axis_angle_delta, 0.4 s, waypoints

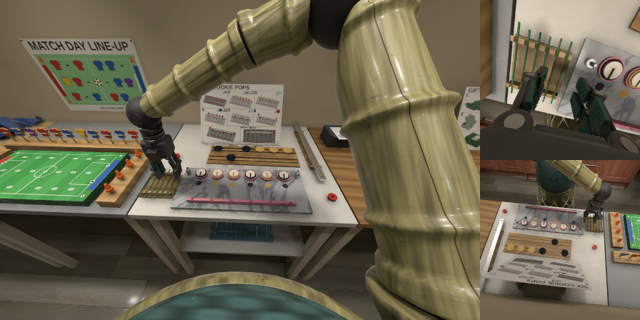R 543 284 81, 0 0 -100, 2 -100 0, 53. Camera 134 3 502, 75 3 -66, 4 -100 0

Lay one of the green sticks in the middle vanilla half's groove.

position: 0.0 0.0 -2.3; rotation: 0.00 0.01 -1.00 0.9; gripper: 1.0
